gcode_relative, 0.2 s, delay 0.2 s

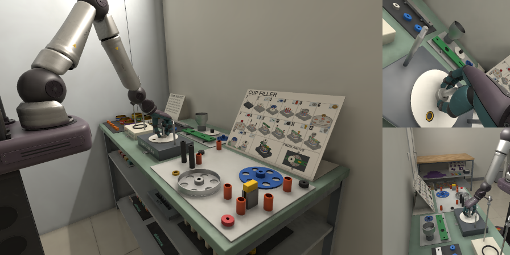R 518 85 74, 2 -6 -100, 100 -2 2, 27, tips 15 23 124, 24 65 125, 6 65 125, -10 43 56, -22 42 51. Base. Camera -37 -737 382, 64 71 -28, 73 -68 -5

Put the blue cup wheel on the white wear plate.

G91 G1 X1.1 Y-13.4 Z39.5 A0.0 B0.0 C0.0 S51.0
M100 (thumb) 0.1 -1.5 -0.1
M100 (index) -0.1 2.3 -0.2
M100 (middle) 0.0 1.5 -0.2
M100 (ring) 0.0 -1.3 4.4
M100 (little) -0.1 -0.2 3.2
